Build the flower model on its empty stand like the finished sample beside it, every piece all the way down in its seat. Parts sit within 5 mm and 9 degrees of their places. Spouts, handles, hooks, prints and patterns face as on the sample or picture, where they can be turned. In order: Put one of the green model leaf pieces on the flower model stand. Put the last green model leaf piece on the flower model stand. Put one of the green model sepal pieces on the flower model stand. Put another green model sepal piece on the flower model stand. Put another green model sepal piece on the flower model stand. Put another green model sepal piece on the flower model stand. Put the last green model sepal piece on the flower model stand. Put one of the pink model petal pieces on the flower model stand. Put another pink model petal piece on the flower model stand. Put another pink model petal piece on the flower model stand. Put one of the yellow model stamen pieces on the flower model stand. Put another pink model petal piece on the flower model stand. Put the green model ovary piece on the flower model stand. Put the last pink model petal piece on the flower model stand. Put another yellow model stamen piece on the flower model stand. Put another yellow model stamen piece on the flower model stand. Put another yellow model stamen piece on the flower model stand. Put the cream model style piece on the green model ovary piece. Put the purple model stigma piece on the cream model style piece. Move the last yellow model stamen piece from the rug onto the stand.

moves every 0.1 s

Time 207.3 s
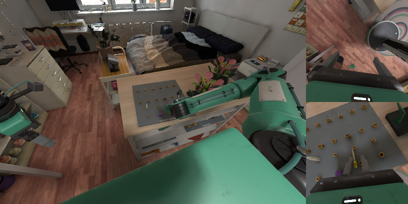C549 R531638355497577564600500504024e622567333 L404587287500600500582500443110e344549220

R494507498504494501500
R499504500502498501500
R501502500
R501502500500500500500
hold
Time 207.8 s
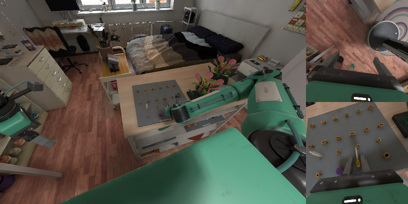C549 R529640355493574567599501510024e621569334 L404587287500600500582500443110e344549220

R502501500
hold
hold
hold
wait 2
R501503501
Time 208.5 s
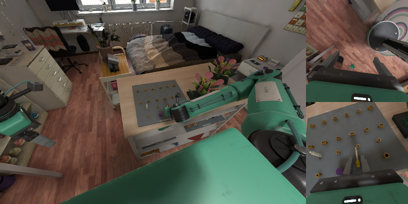C549 R529640355493574567599501510024e621569334 L404587287500600500582500443110e344549220

R501505504499500500500
R500508507
R500511509499500501500
R500512509
R501510507
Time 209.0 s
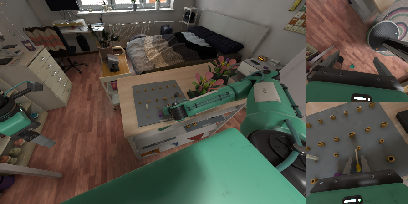C549 R528645359492575566600501510024e620570334 L404587287500600500582500443110e344549220

R501507505
R501504502
R501502501
hold
R502501499500500500476
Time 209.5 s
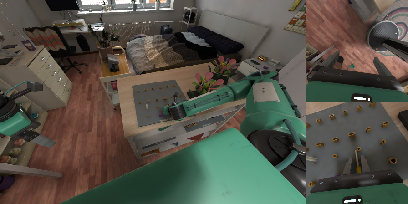C549 R528646361492575566600501510024e620570334 L404587287500600500582500443110e344549220

R502501499
hold
hold
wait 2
R499501499
R496500499
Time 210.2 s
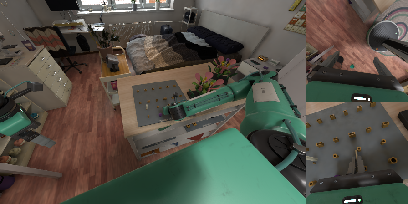C549 R528646361492575566600501510005e620571335 L404587287500600500582500443110e344549220

R492500499
R490500498
R492501498e481500513
R496502499500500500519
R499502499
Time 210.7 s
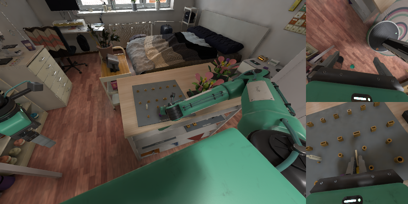C549 R524646360493575566600501510022e615571338 L404587287500600500582500443110e344549220

hold
R501501500
R501501500
R501501499
R502501497
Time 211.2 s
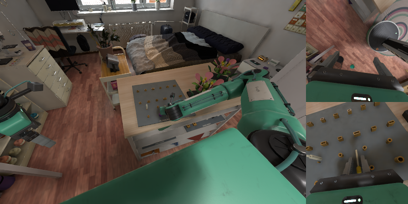C549 R523646360493575565600501510024e615571338 L404587287500600500582500443110e344549220

R502500493
R503500489
R503501486
R503502486
R502502489
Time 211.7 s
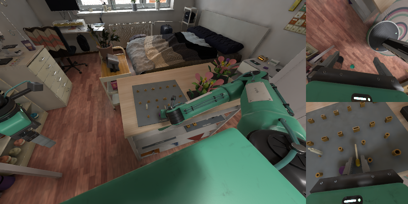C549 R524646354493575565600501510024e615573338 L404587287500600500582500443110e344549220

R502501494
hold
hold
hold
R502502500501500500476
hold
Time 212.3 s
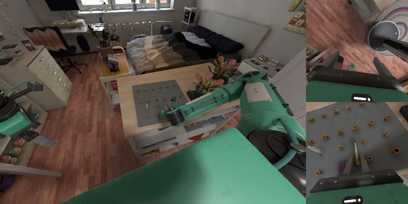C549 R524646353493575566600501510014e615573338 L404587287500600500582500443110e344549220

hold
hold
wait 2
R501498499
R501493499
R502481500e495489505
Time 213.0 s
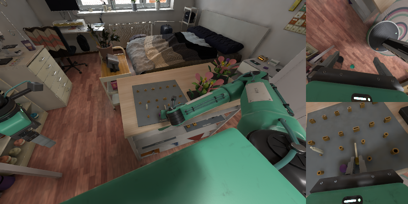C549 R524644353493575566600501510013e615573337 L404587287500600500582500443110e344549220

R503470500499500500500e499482504
R507462502497503500500e502477502
R512458505495506500500e506475499
R524457510490512500500e515474492
R536458515484518501500e520473485
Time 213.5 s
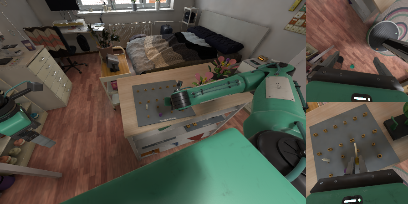C549 R531622356500582557600501497013e623561334 L404587287500600500582500443110e344549220

R546459519479524503500e524474480 Le500501498
R553459522475528505500e523478478 Le500503498
R555459523474530508500
R554458523474531511500
R552461523475531513500
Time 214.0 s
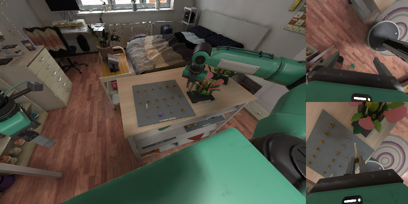C549 R558599369505599512584502446013e639552317 L404587287500600500582500443110e344549220

R550464524478531516500
R549472525480531519500
R549481526482531521500
R548493528485530522500
R547503529488530523500
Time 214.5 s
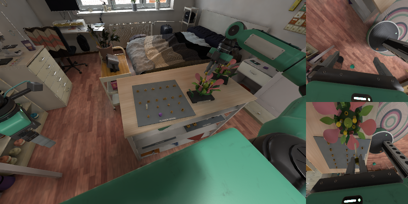C549 R583587383465592485541501409013e645553308 L404587287500600500582500443110e344549220

R545512529492529523500
R542519528495527522500
R535525524497523519500
R528528519499518515500
R519528513500512510500
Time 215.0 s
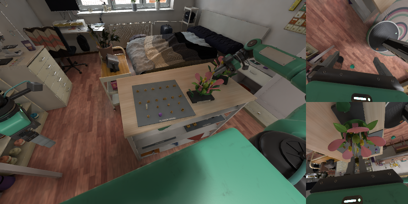C549 R602598397431573500500501400013e648556302 L404587287500600500582500443110e343549220

R512525507500507506500
R506520503500504503500
R503516501
R502511499
R501507499
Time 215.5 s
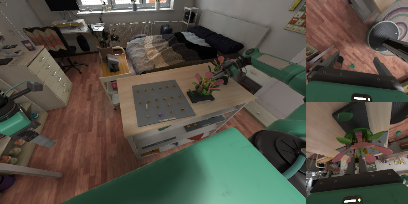C549 R604606398429570504495500400013e648557302 L404587287500600500582500443110e344549219

R501504499
hold
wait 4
R501503500501500500500
R501504500
R501505500
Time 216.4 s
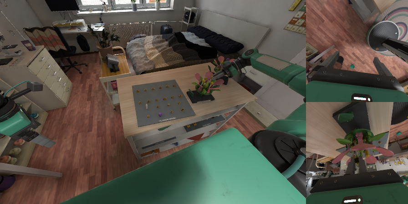C549 R603607398429570504495501400013e648557302 L404587287500600500582500443110e344549220

R501505499
R501506499
R501506499
hold
hold
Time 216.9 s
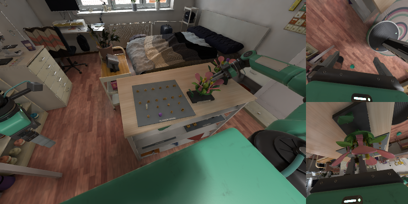C549 R603609398429570504495501400013e648558302 L404587287500600500582500443110e344549220

hold
R502505500
R501509499
R500512499
R500513499
R500510499
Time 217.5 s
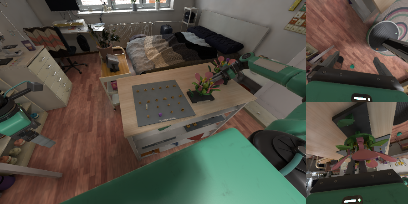C549 R603612398429570505495501400013e648558303 L404587287500600500582500443110e344549220

R500508499
hold
hold
R501505499
R502503499499500499511
hold
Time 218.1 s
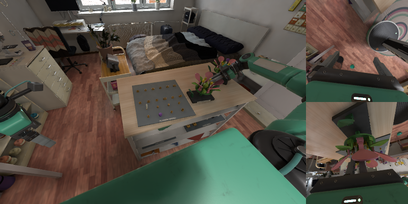C549 R603612398429570504495501400014e648558303 L404587287500600500582500443110e344549220

hold
hold
hold
hold
hold
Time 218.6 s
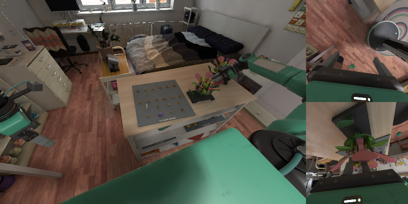C549 R603612398429570504495501400024e648558303 L404587287500600500582500443110e344549220

R502498499
R501494499
R500484499501499500500
R498476499500498500496
R491470496500495498500e497495507
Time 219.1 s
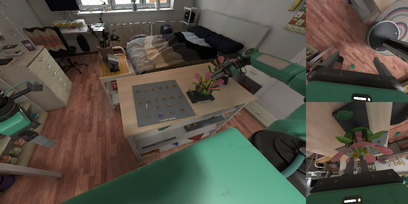C549 R602604398429571503497501400020e648557302 L404587287500600500582500443110e344549220

R481470492500491496500e495494511
R468476487501485494500e491494517 Le501501499
R457484483501480492500
R449491480502475490500
R445499478503473489500
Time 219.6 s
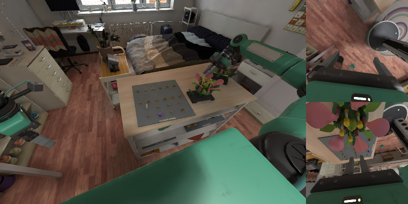C549 R581594389444581483532502405020e645555308 L404587287500600500582500443110e344549219

R443502478504472489500
R444503479505472490500e471492538
R443506480506472491500e468491539
R443509480508472491500e464492540
R443517481509472492500e461497540
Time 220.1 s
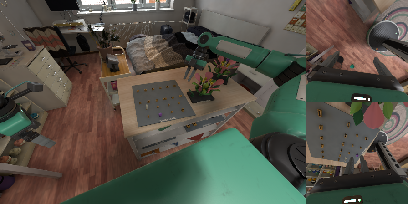C549 R549597378473592472575502434020e633552324 L404587287500600500582500443110e344548219

R443524482509473493500e457499540
R443533482510473494500e452501540
R443538482510473495500e449503538
R442540483511472496500e442506538
R441539484512472498500e439509535
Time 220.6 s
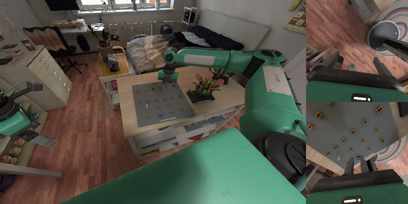C549 R518615369496598483598501480020e611553341 L404587287500600500582500443110e344549220

R444537484511474499500e440511530
R448534485510476500500e442510526
R456528488509480501500
R465523490508484501500
R476517493505488501500
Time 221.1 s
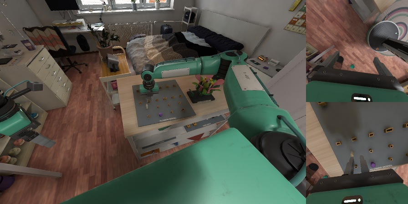C549 R493630363500600498598500518020e588557352 L405587287500600500582500443110e344548220

R485512496503493501500
R494508498502496501500
R499505499
R501503499
R501501499
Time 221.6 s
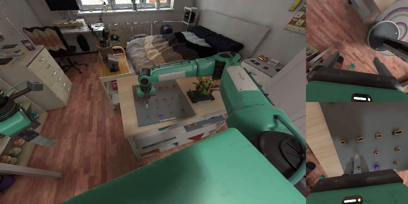C549 R490633362499600501597501523020e584559353 L405586287500600500582500443110e344548220

hold
hold
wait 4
R501505499
R501511498
R501517498
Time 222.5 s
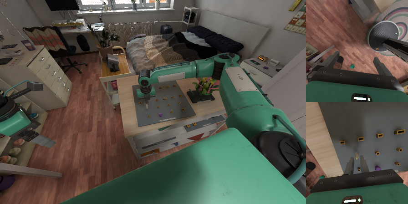C549 R490636362499600501597501523020e583560353 L405587287500600500582500443110e344548220

R501518499
R502514499
R502509499500501501500
R502504500
hold
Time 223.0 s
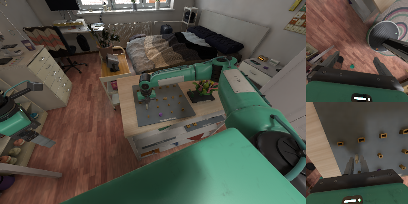C549 R490641362498600500598501522020e583564353 L405586287500600500582500443110e344548220

hold
R501501499500499500480
hold
R501501499500500500500
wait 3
R502499500
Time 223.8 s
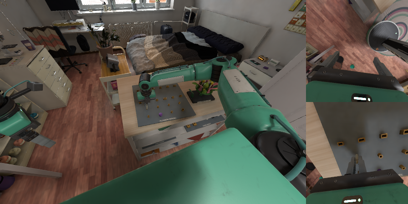C549 R490641362499600500597501522010e583564353 L405587287500600500582500443110e344548220

R502496500
R502489499
R503480500e494489502
R510469502e499481501
R519462504
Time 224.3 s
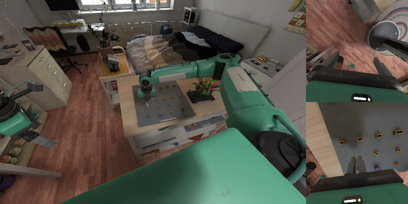C549 R491633362499600501597501523010e586559352 L405587287500600500582500443110e344548220

R533458509
R546456513
R557454516
R563455517e540483480
R565456519e537483478
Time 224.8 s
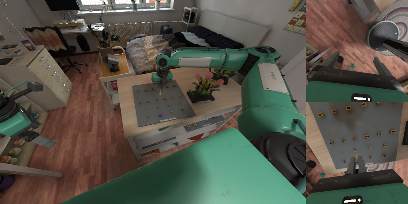C549 R516609369498600501597502523010e609549343 L404587287500600500582500443110e344548220

R565458519
R565465519
R566475519
R567486519
R567494519e519500481
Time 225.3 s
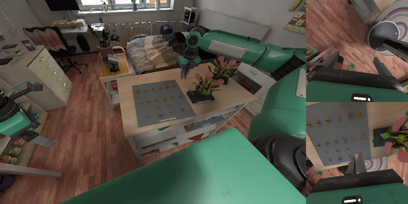C549 R550592380498600501597502523010e630548326 L404587287500600500582500443110e344548220

R566501519
R565504519
R563509518
R558514516499500500500
R550518514
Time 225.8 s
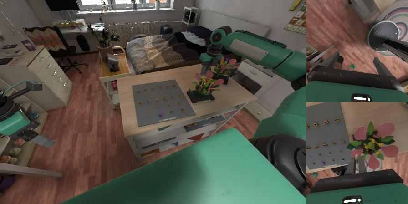C549 R583594390498600500597502523010e641551314 L404586287500600500582500443110e344548220

R542519511
R529517508
R519515505
R510511502
R505507500
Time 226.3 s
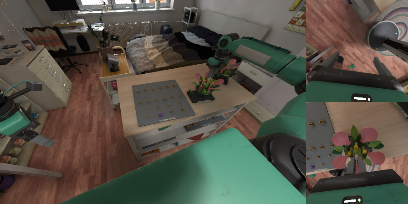C549 R597602394498600500597502523010e643553310 L404586287500600500582500443110e344548220

hold
R501502499
Re493495510
hold
hold
